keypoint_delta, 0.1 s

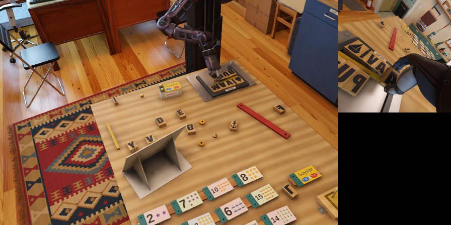R 174 929 1211, 0 100 0, 38 0 -93, 45, tips 13 9 104, 20 67 105, 6 67 105, -9 35 47, -18 35 43. Base. Camera 1005, -5 70 72, 100 7 0

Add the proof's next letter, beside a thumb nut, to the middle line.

R501511535506500488496500516t501515498i499492499m500492498r500500500l500500500 B500500500
